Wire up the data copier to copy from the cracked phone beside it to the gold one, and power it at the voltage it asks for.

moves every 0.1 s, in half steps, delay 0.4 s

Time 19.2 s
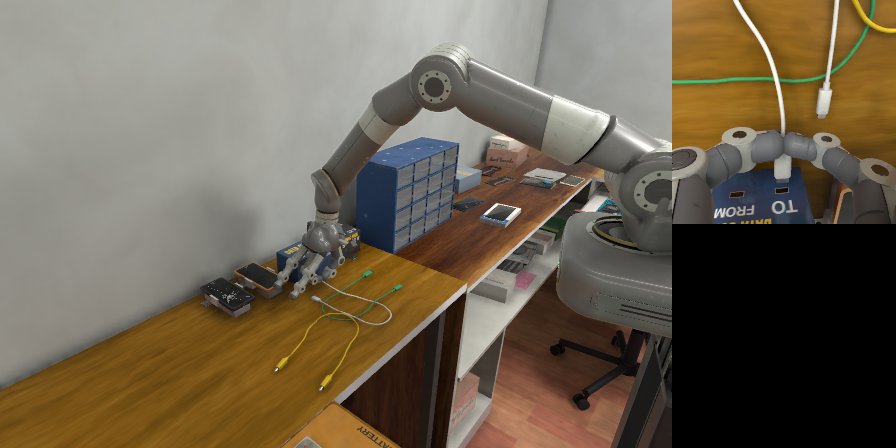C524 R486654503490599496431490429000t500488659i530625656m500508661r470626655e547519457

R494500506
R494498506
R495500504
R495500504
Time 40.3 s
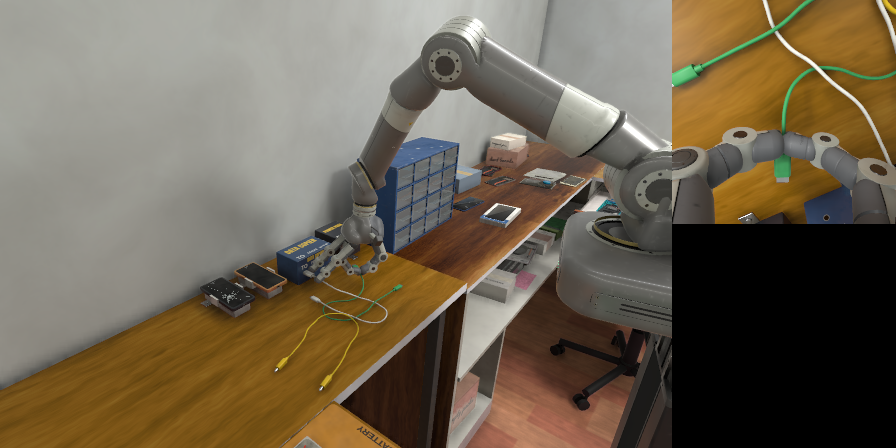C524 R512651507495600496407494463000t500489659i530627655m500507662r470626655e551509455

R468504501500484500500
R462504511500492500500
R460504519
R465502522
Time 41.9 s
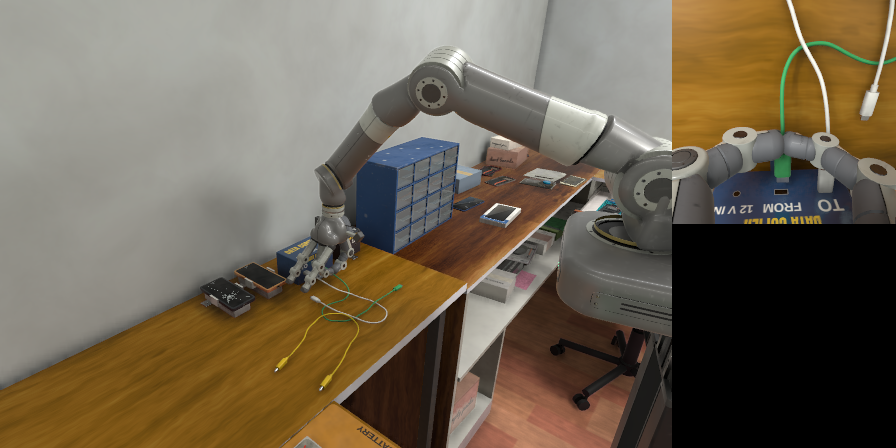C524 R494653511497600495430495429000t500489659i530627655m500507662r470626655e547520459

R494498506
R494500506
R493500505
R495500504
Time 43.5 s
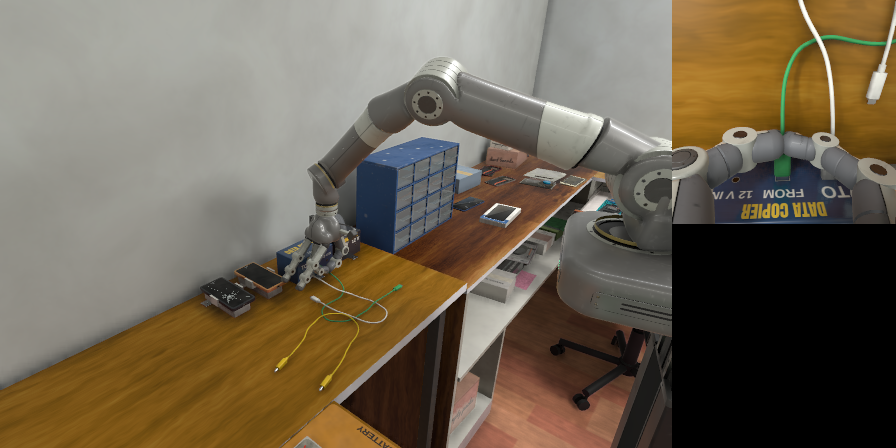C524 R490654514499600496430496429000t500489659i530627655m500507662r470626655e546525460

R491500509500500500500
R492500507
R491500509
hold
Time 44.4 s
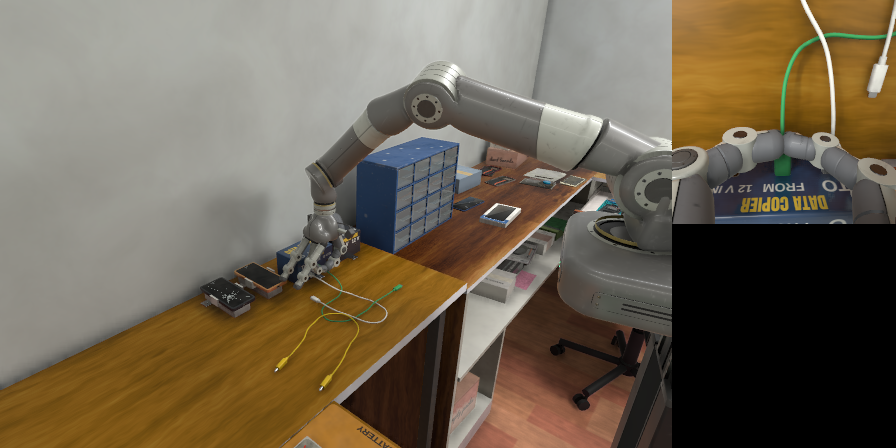C524 R489654515499600496429496429000t500489659i530627655m500507662r470626655e545527461

R504498497
hold
hold
Rt500494498i500498502m500508498r500499501
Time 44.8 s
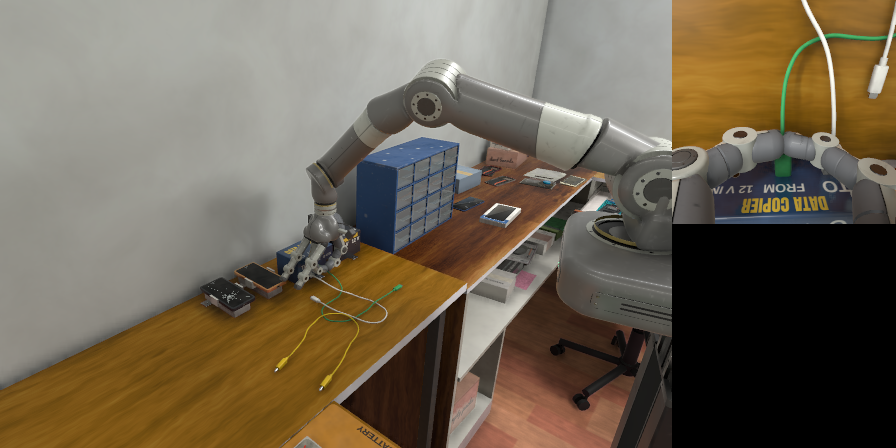C524 R490653515499600496430496429000t500489659i530627655m500507662r470626655e546526461

R500500500t500484498m500519498
Rt500481498m500522497
Rt500487500m500514500r500499501
Rt500496501m500503501
R500500500
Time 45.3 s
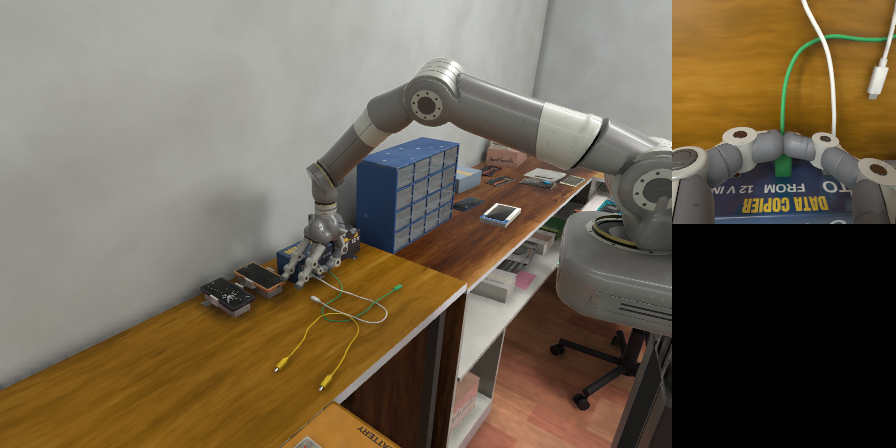C524 R490653515499600496430497429000t500487658i530626656m500509660r470626656e546526461

R501496498
R504480493t500501500
R505464482m500499500e504468480
R499466456498500499500e500466466
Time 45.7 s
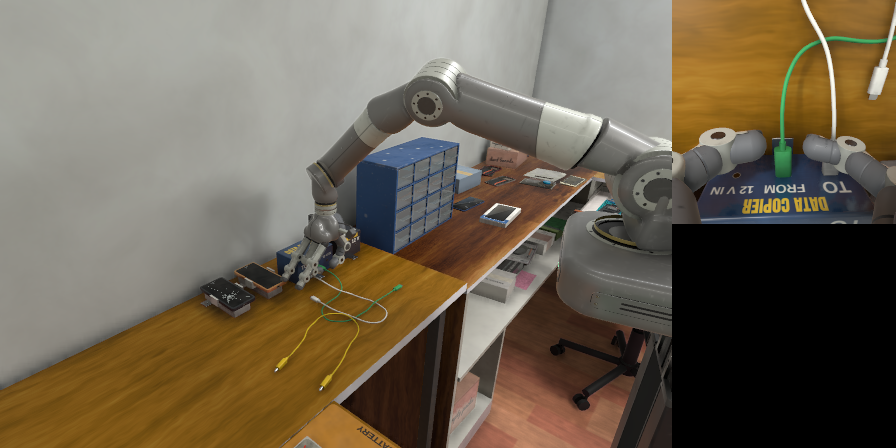C524 R490653515499600496430497429030t500473657i530625657m500526659r470625657e546526461

R491478429495500497500e496474461
R484492416493498496500e491484461
R483506418493498496500e489498466
R484518432493500496500e488508475
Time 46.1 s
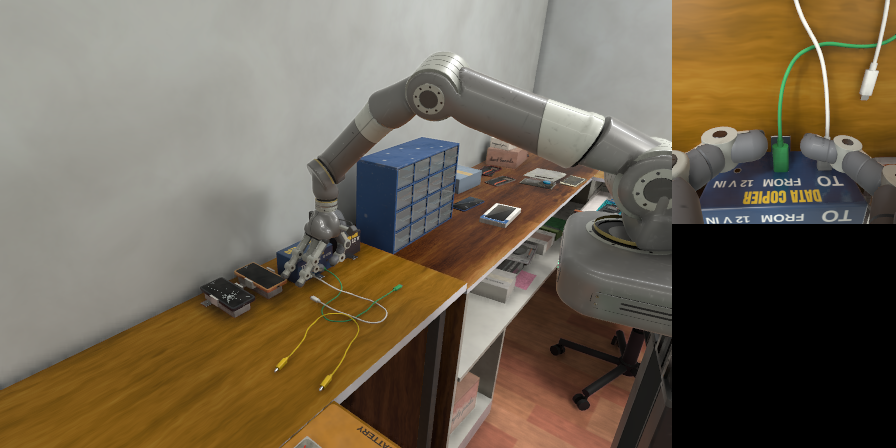C524 R490648512499600496430496429026t500474658i530625657m500524660r470625657e546520457

R488528446493500496500e488518484
R490530460
R494526474496498500500
R496514486
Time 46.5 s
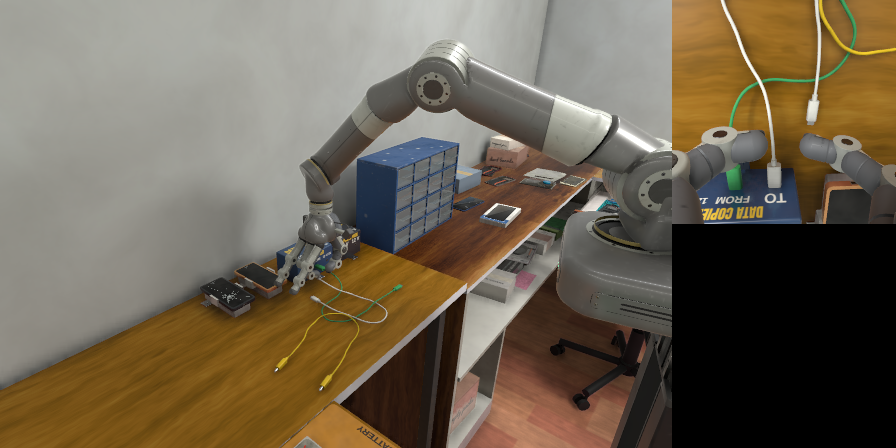C524 R487647496501600492430495429026t500474658i530625657m500524660r470625657e545518450

hold
hold
hold
R504510500500504500500
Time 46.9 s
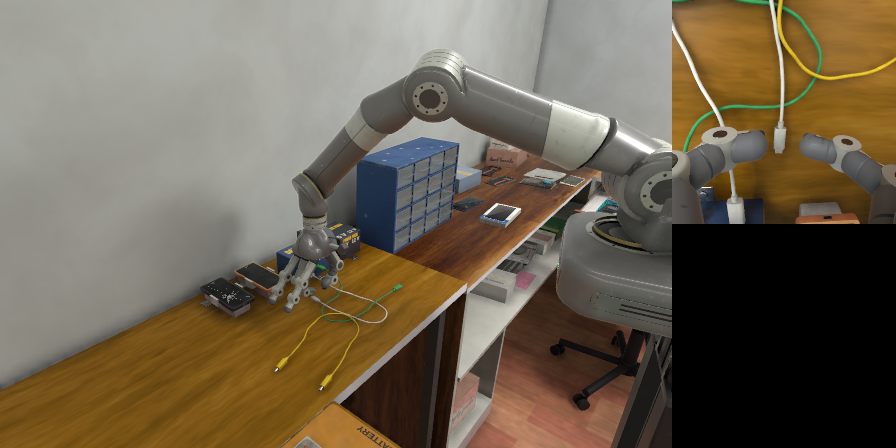C524 R485654487503599488431493428026t500474658i530625657m500523660r470625657e543522448

R509520500
R507526499501504498500
R504526500
R501522498
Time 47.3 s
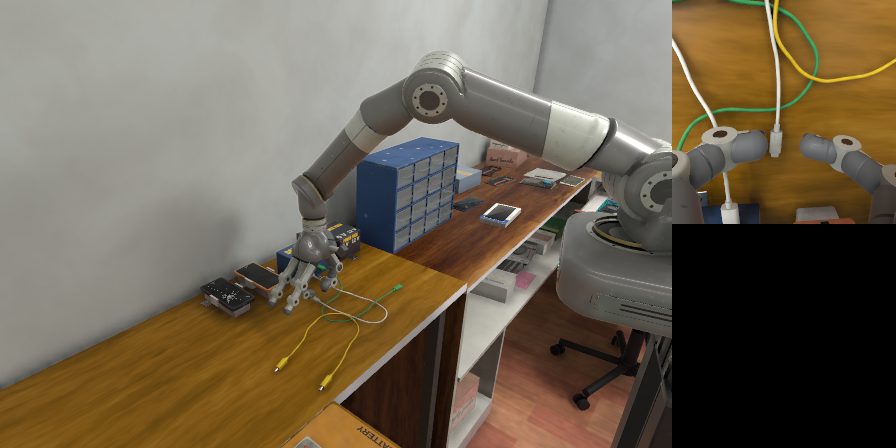C524 R485654487502599488430493429026t500474658i530625657m500523660r470625657e543522448

R500516500
R502510501
hold
hold
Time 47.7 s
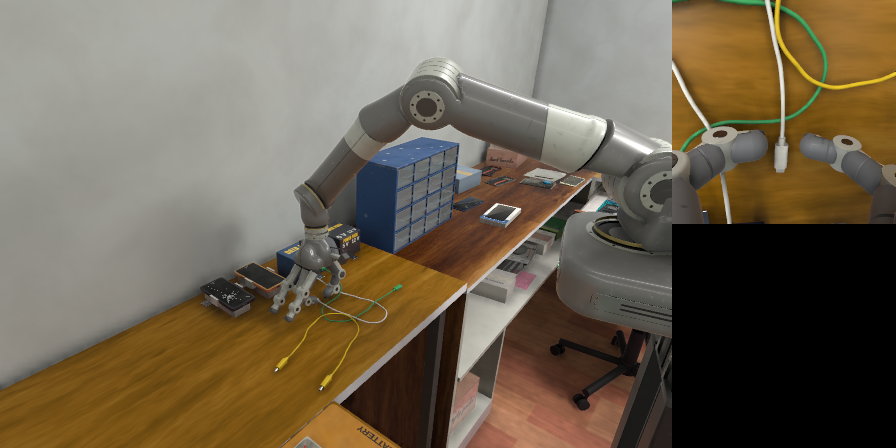C524 R486660486503599488429494430026t500474658i530625657m500523660r470625657e542525449

hold
Rt500505500m500495500
hold
Rm500495500
Rt500503500m500495500
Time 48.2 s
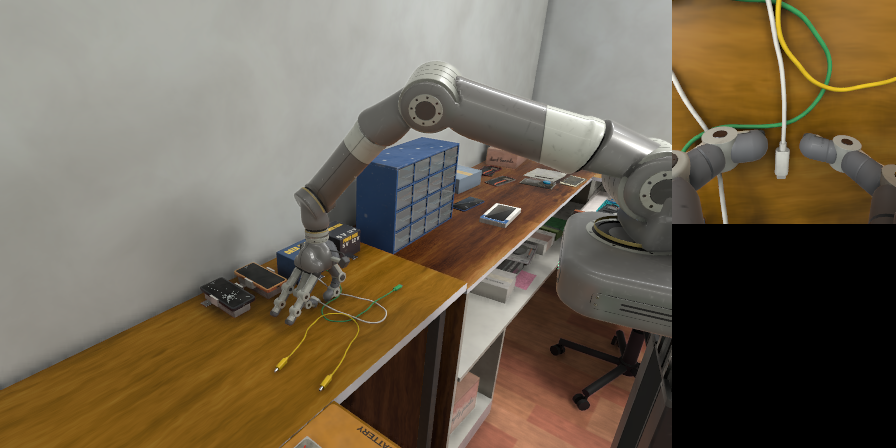C524 R487661487503599488429494430026t500474658i530625657m500523660r470625657e541526449

Rt500503500m500495500
Rt500503500m500495500
Rt500504500m500495500
Rt500504500m500495500
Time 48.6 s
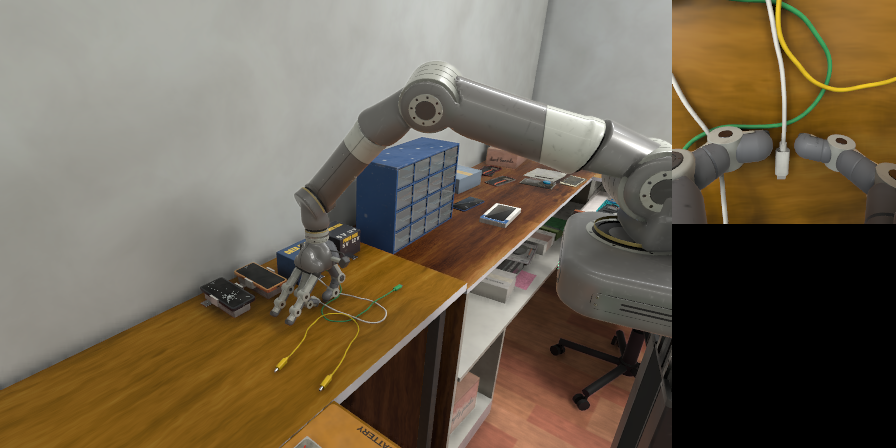C524 R487661486503599488429494430016t500479658i530625657m500518660r470625657e541526449

Rt500504500m500495500
Rt500504500m500495500
Rt500504500m500495500
Rt500505500m500495500
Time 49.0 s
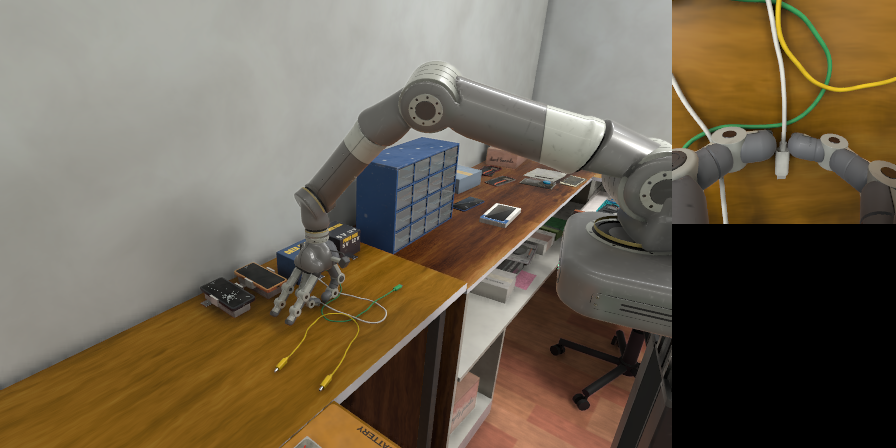C524 R487661487503599488429494430008t500482658i530625657m500513660r470625657e541526449

Rt500505500m500495500
Rt500505499
Rt500503499m500498499
Rt500506496i500498502m500491495r500497503
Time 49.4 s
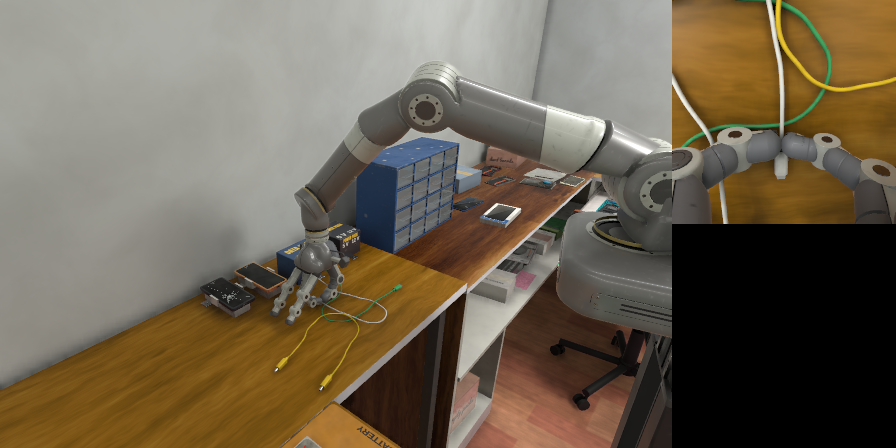C524 R486661487503599488429494430000t500486658i530625657m500507660r470625657e541526449

Rt500509494i500493506m500486491r500493506
Rr500493506
Ri500492507r500492506
Ri500492506r500492506
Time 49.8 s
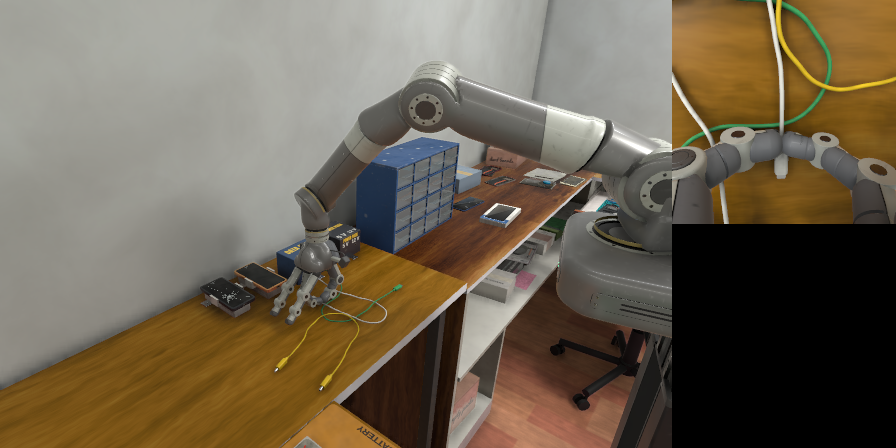C524 R487661487503599488429494430000t500487660i530625657m500507662r470624657e541526449

Ri500492506r500492506
Ri500492506r500492505
R500498500i500492505r500492505
R500494500r500492505
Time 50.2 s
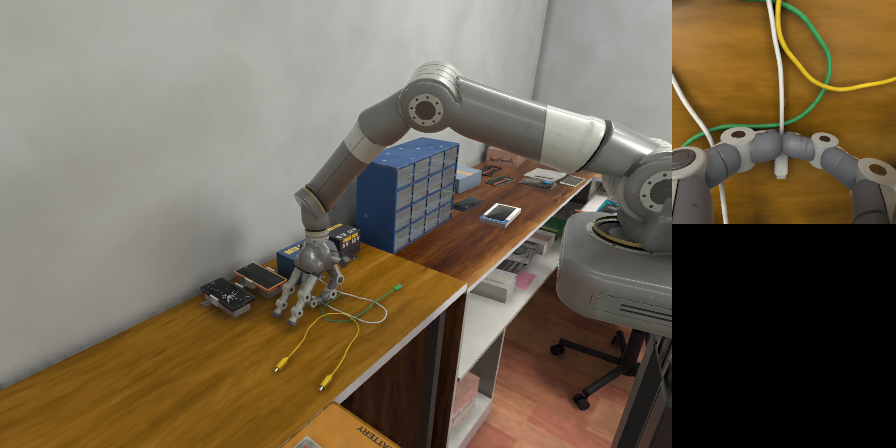C524 R487661487503599488429494430000t500487659i530617663m500506661r470616664e541526449

R500486500i500498501r500492505
R500476500i500496502r500492504
R500468500i500495502
R500462500r500496502
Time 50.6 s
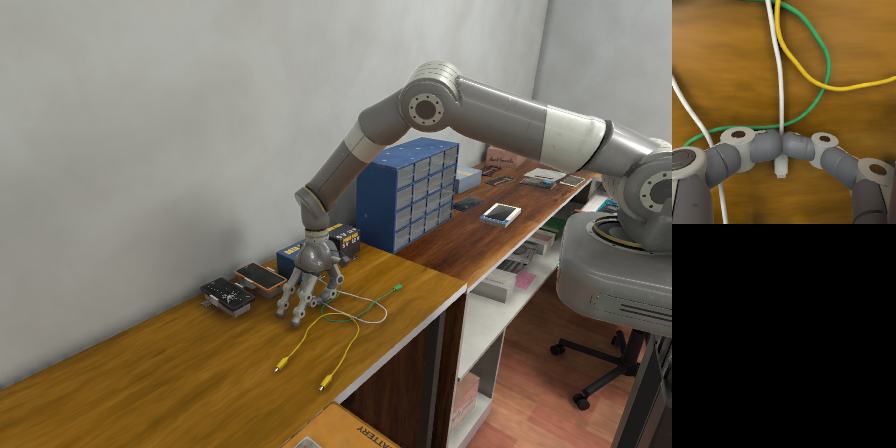C524 R486661486503599488429493430000t500487659i530606671m500506661r470607670e542525449

R500470500i500495502r500495502
R500486500i500494503
hold
hold
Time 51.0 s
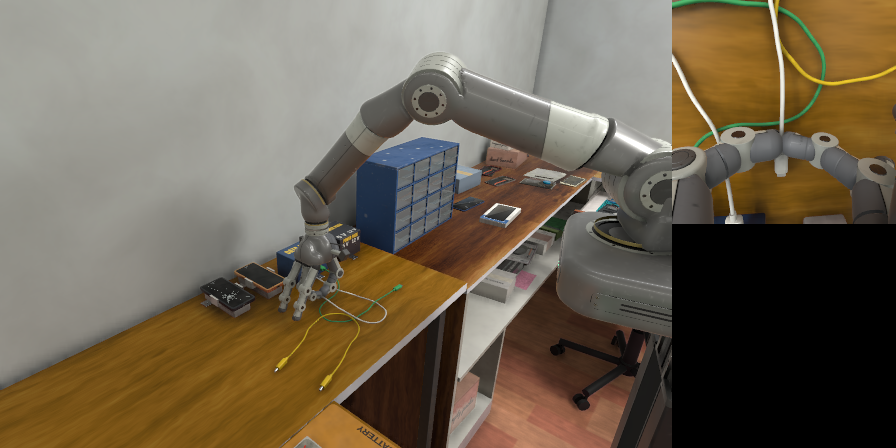C524 R486655486503599488429493430000t500487659i530601673m500506661r470599674e542522448

Ri500508496r500508496
Ri500514492r500514492
Ri500514492r500514492
Ri500514491r500514491
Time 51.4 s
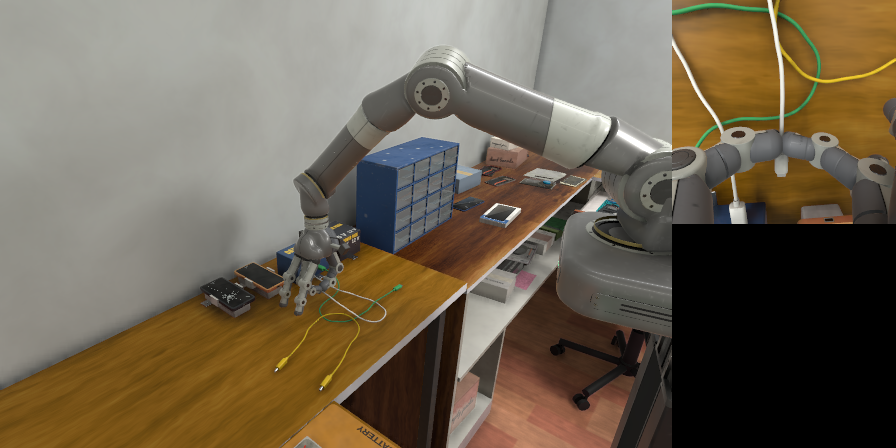C524 R486652486503599488429494430000t500487659i530595676m500506661r470595676e543520448

Ri500513491r500514491
Ri500513490r500512491
Ri500511491r500510493
Ri500508493r500508493
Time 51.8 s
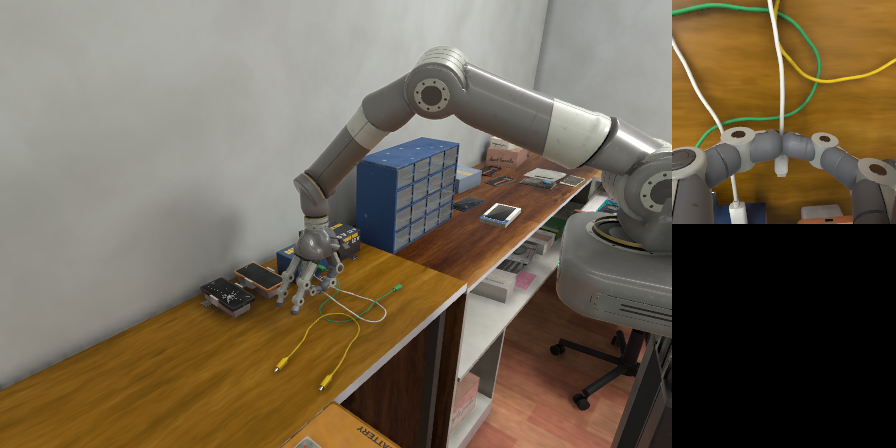C524 R486652486503599488429494430000t500487659i530608669m500506661r470608669e543520448

hold
hold
R488494489501500503500
R471490478503500506500e495494475
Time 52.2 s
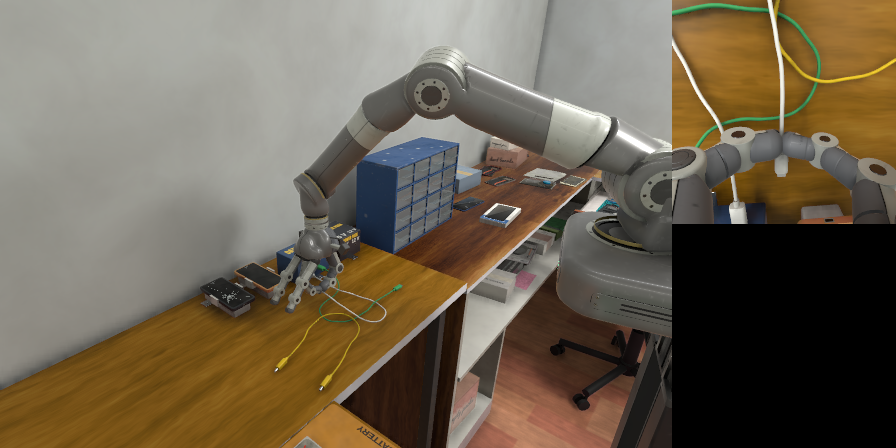C524 R486652486503599488429494430000t500487659i530624657m500506661r470624658e543520448

R456496467505498507500
R447508467507498508500
R447514492503498506500
R452510517
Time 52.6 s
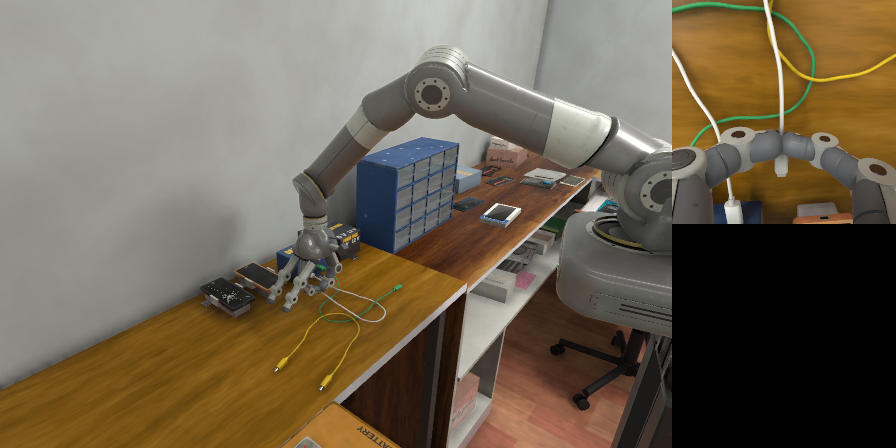C524 R483651484500599489429492430000t500487659i530626655m500506661r470626655e543519445

R463506526
R474502522502500501500
R488500514
hold
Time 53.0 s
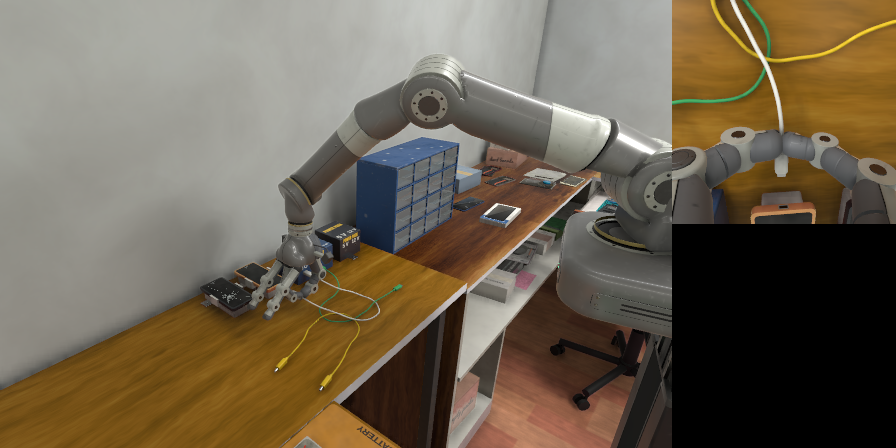C524 R472653482497600491430492429000t500487659i530626655m500506661r470626655e540525444

hold
R499498497499500502500
hold
hold
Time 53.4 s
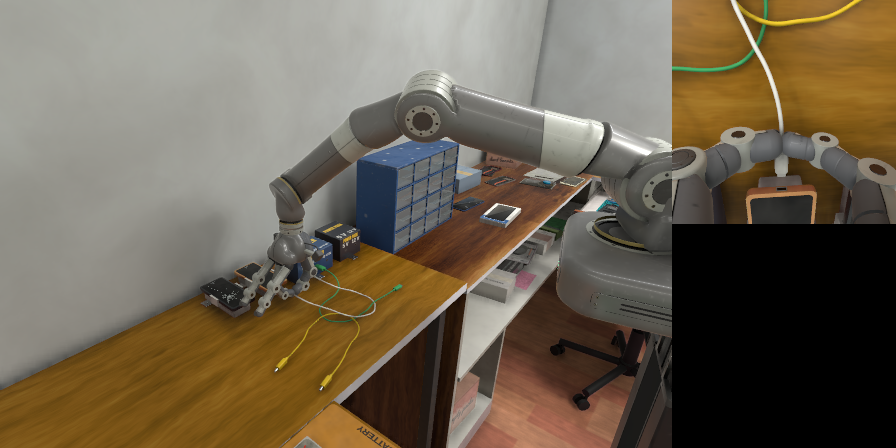C524 R469654485497600492430492429000t500487659i530626655m500506661r470626655e539530446

R496500507
R492500511503500499500
R491502513
R491500509
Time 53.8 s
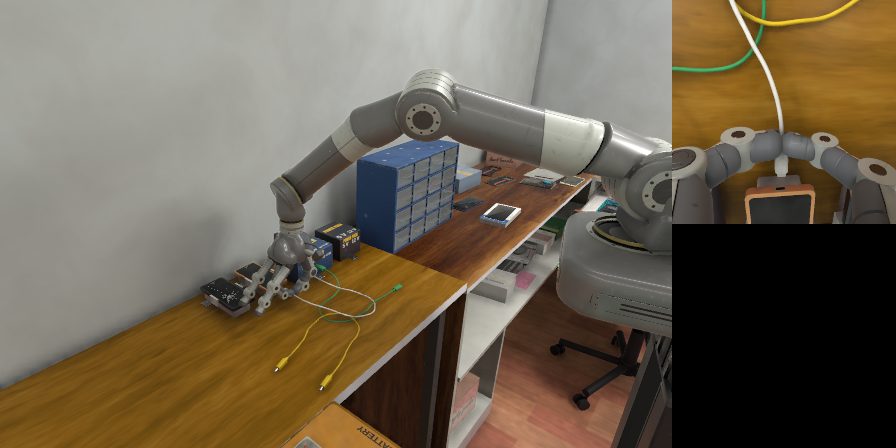C524 R468654485496600492430491429000t500487659i530626655m500506661r470626655e539529446

R493500508
R494500506
R495500504
R495498504
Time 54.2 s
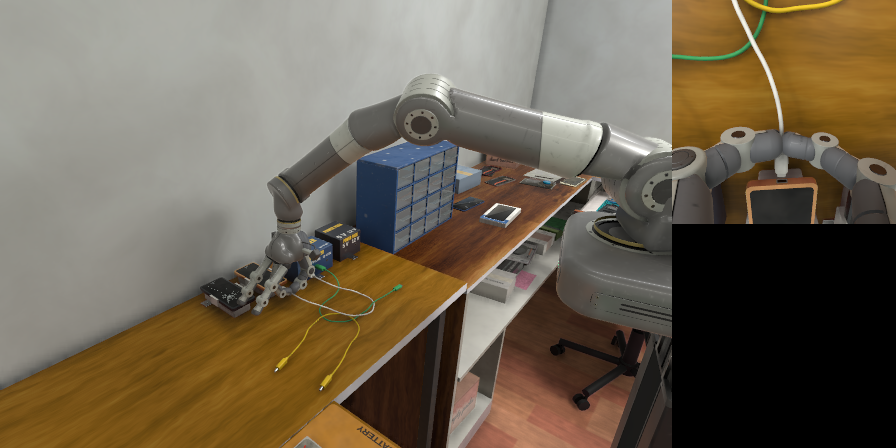C524 R467654487497600493430493429000t500487659i530626655m500506661r470626655e539531446

R494500506
R494500506
hold
hold
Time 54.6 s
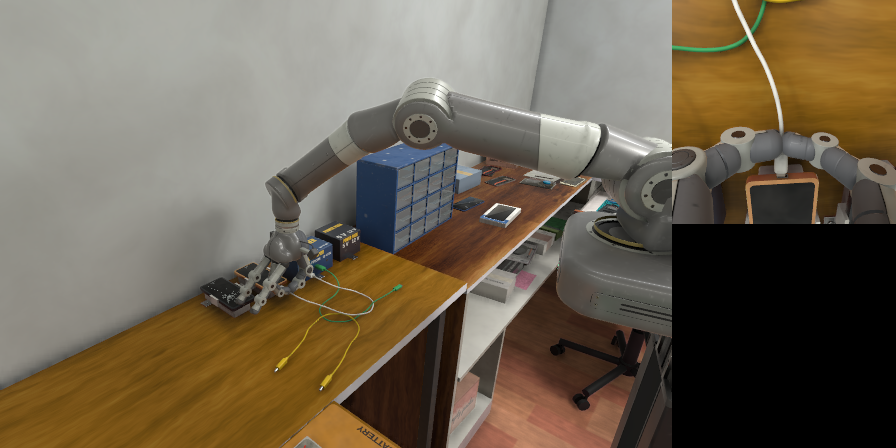C524 R465654488497600493430493429000t500487659i530626655m500506661r470626655e539533447

R495500504502500496500
R495500504505500496500
R493498505
R493498510503498499500
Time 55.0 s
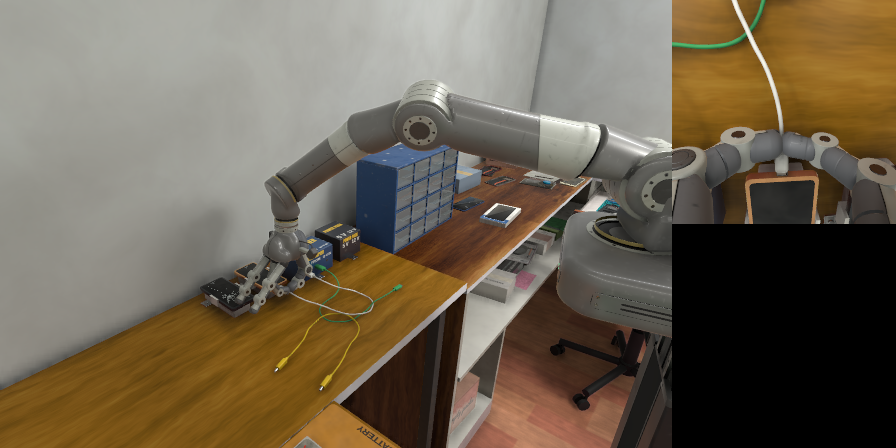C524 R465654488497600493430493429000t500487659i530626655m500506661r470626655e539534448

R494498511
R492498511
R490498510
R493500510
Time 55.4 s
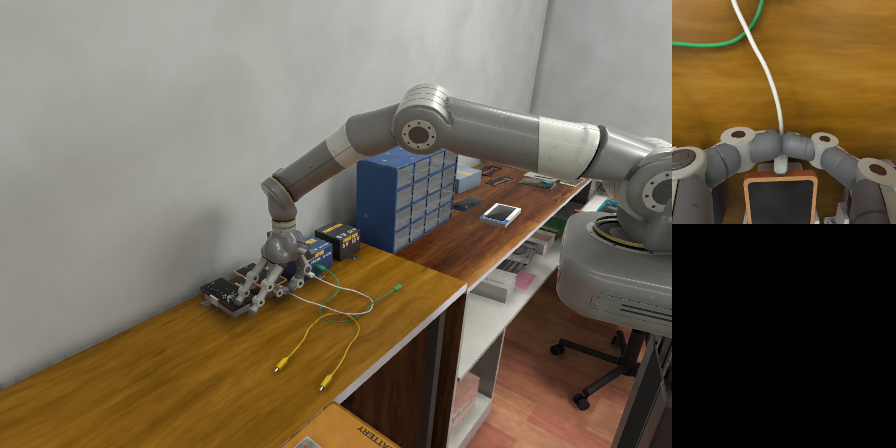C524 R465654488499600495430496429000t500487659i530626655m500506661r470626655e538536447

R493500510
hold
R493498510
hold
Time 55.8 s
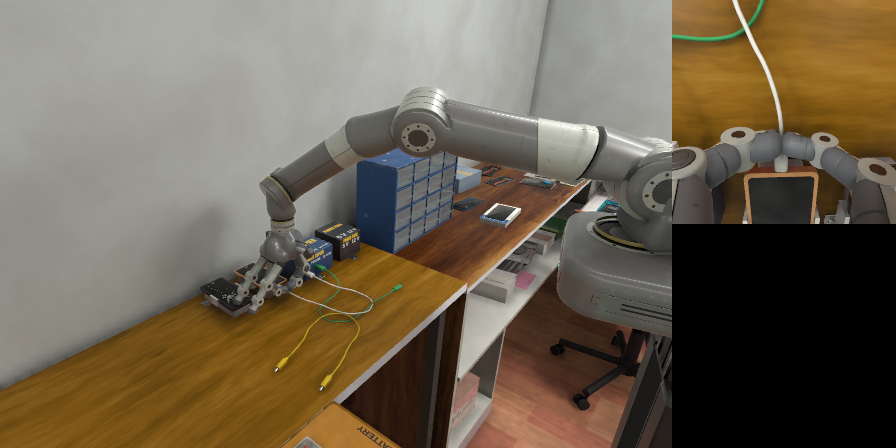C524 R464654489499600495430496428000t500487659i530626655m500506661r470626655e538537447

hold
R496498507
R500498504
R503498504500500500500
R506496501
hold
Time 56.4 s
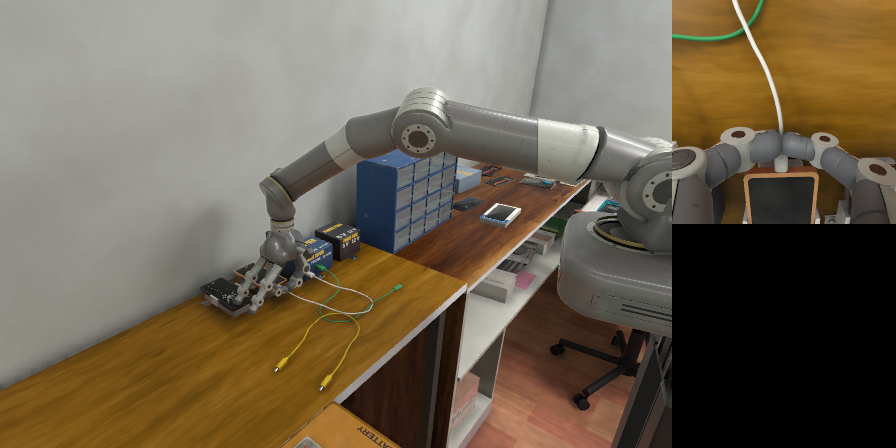C524 R464654489499600495430496428000t500487659i530626655m500506661r470626655e538537447

hold
hold
hold
Rt500497498i500499501m500508498r500499502
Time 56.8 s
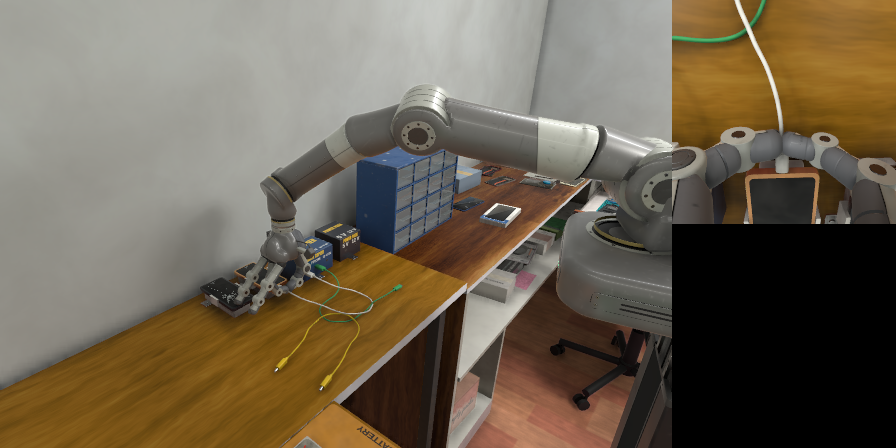C524 R465653489499600495430496428000t500487659i530626655m500506661r470626655e538535447

R501500503t500487498m500518498
Rt500483498m500522498
Rt500487500m500514500
Rt500495500m500504501
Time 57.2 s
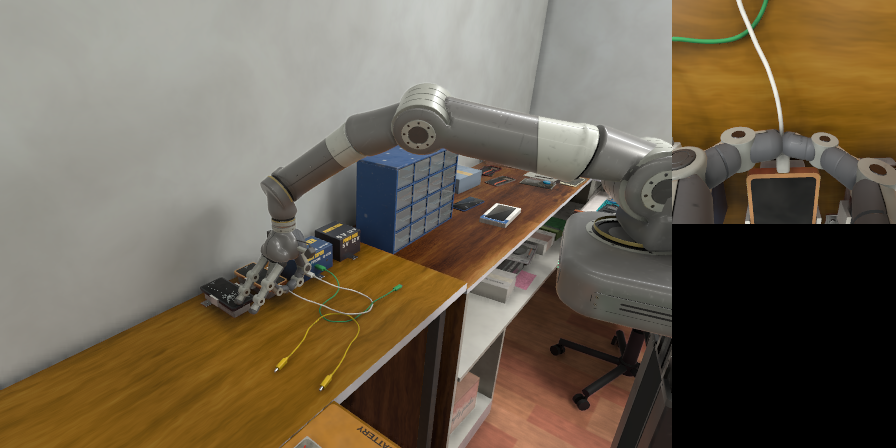C524 R465653489499600495430496428000t500487659i530626655m500507661r470626655e538535447

Rm500498501
R501496498
R507480495t500501501
R515466492
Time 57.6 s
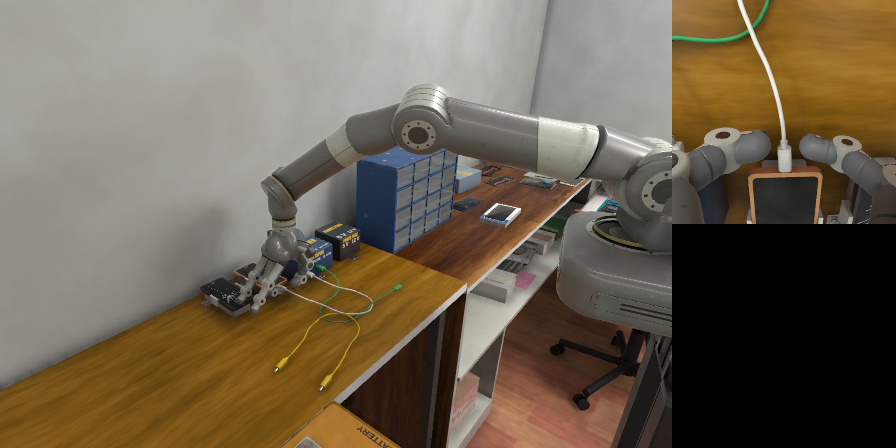C524 R465653490499600495430496428027t500475657i530625656m500525659r470624658e538535447

R531468497500506500500e510452482
R545480502500514500500e511452483
R543490505500526500500e511460488
R542494507500538500500e509468487
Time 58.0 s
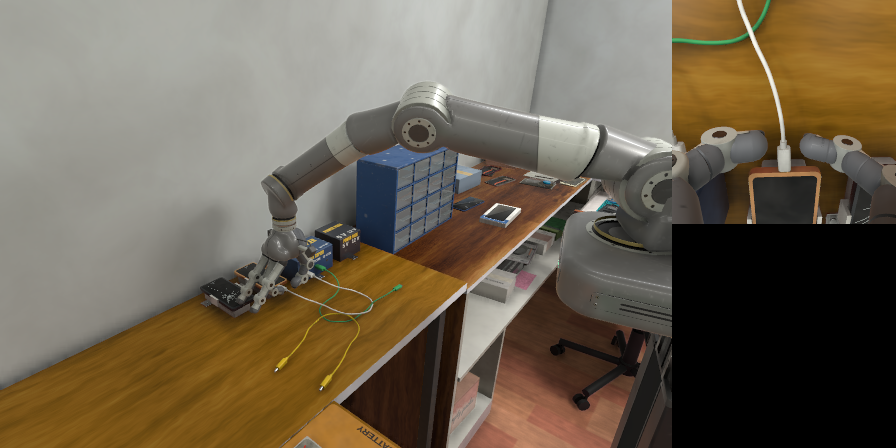C524 R465652489499600495430496428026t500474657i530625656m500524660r470624658e538533447

R558498511499546502500e514460487
R579498513497552501500
R595496518497558501500
R600498518497562501500
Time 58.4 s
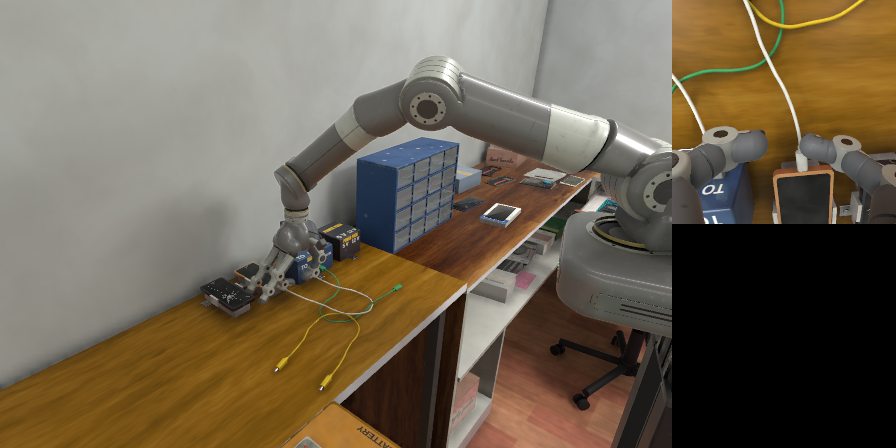C524 R475647489498600495420495440026t500475658i530625656m500523660r470624658e542521443

R596498516497564501500
R590498515497562501500e517466493
R585502515496558500500e514476499
R583510515496554500500e514480508
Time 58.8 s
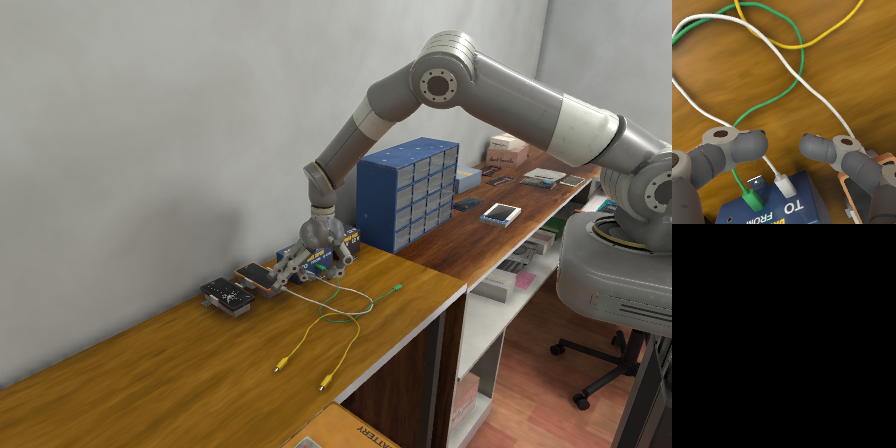C524 R493646492494600495403493478026t500475658i530625656m500523660r470624658e547510441

R583518515496550500500e514486517
R579522513496544500500e513492523
R571524511497540501500e511496526
R558522511497536501500e507500524
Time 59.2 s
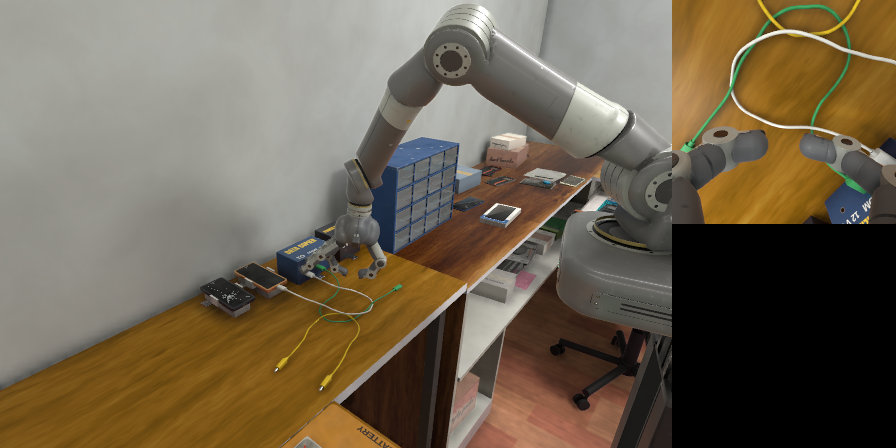C524 R512646496491600496404492525026t500475658i530625656m500523660r470624658e551503442

R545516509497528501500e504502518
R534512505497520501500
R517506502498512499500
R504502500
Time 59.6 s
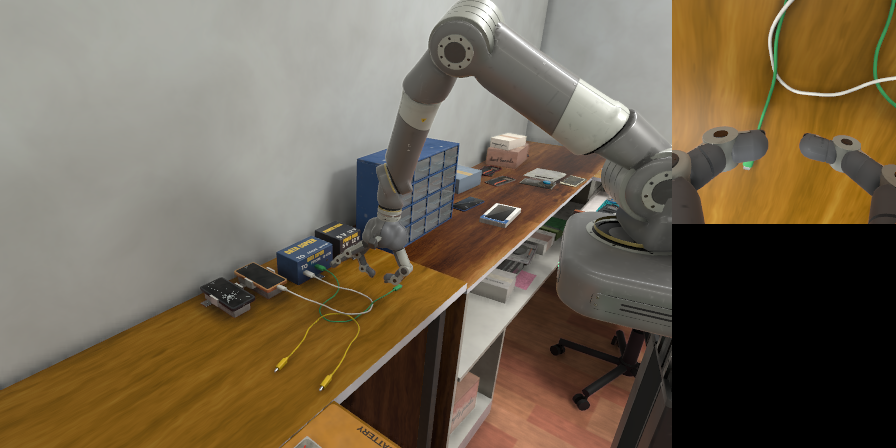C524 R527651498489599497416492553026t500475658i530625656m500523660r470624658e553501446

hold
hold
R501512503500504500500
R502522505500508500500
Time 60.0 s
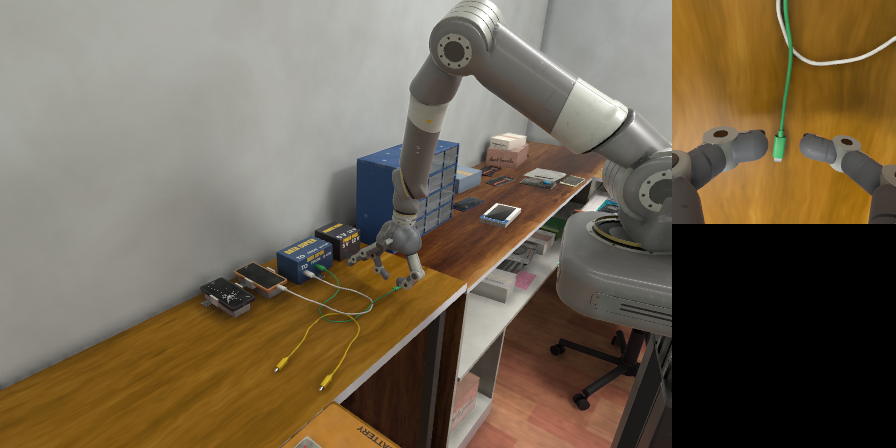C524 R535653500488599497426493567026t500475658i530625656m500523660r470624658e554502449

R502528505500508500500
R501526503
R500522500502502501500
R500518500
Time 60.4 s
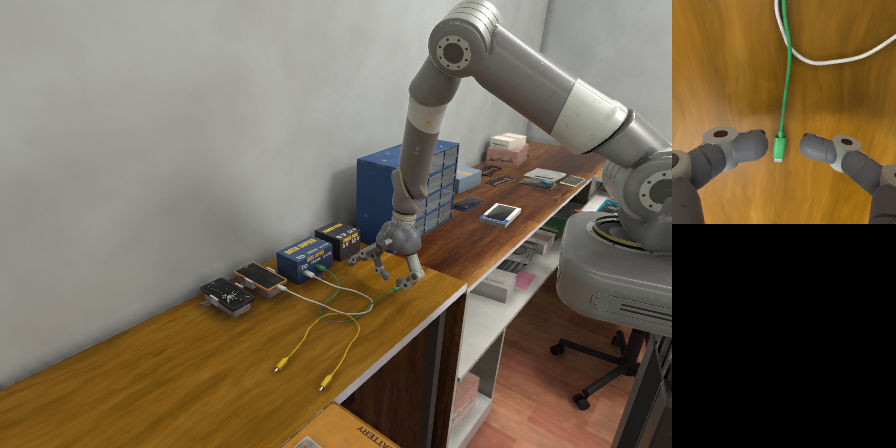C524 R535654500488599497427493568026t500475658i530625656m500523660r470624658e553503449

R500510500
hold
hold
Rt500503500m500496500
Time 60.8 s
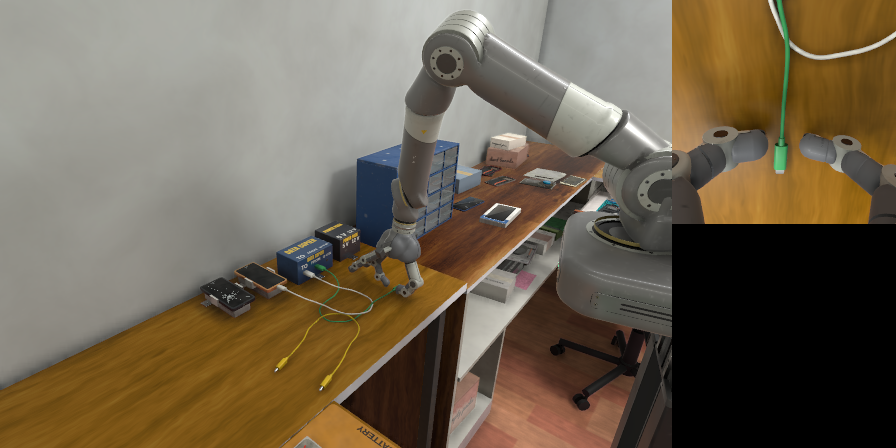C524 R535661501488599498430493571026t500475658i530625656m500523660r470624658e551507453

Rt500504500m500495500
Rm500495500
Rt500504500m500495500
Rt500503500m500495500
Rt500503500m500495500
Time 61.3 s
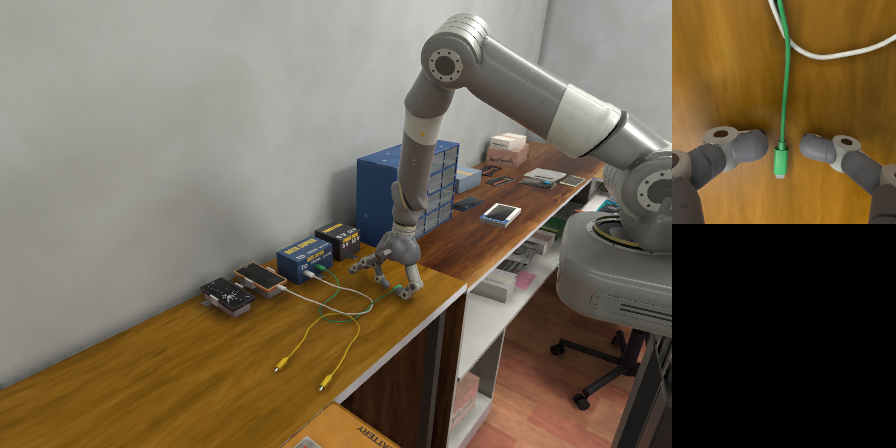C524 R535661501488599498430493571025t500475658i530625656m500523660r470624658e551507453

Rt500504500m500495500
Rt500504500m500495500
Rt500504500m500495500
Rt500504500m500495500
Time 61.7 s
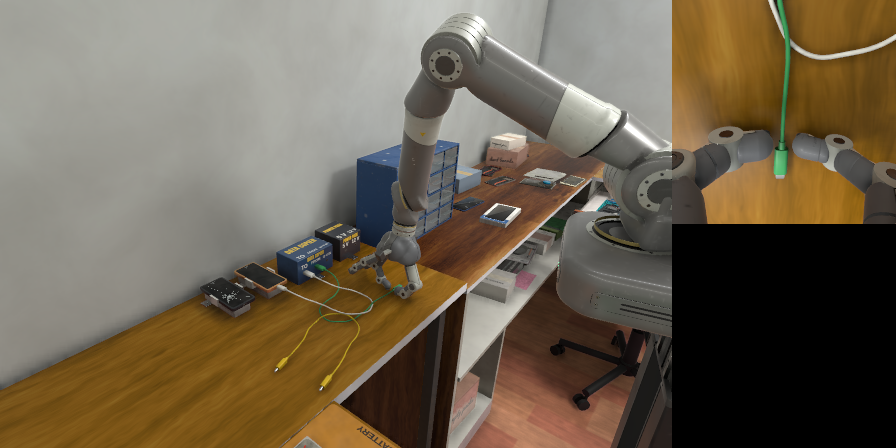C524 R535661501488599498430493571014t500479658i530625656m500517660r470624658e551507453

Rt500504500m500496500
Rt500505500
Rt500505500
Rt500502500m500495500
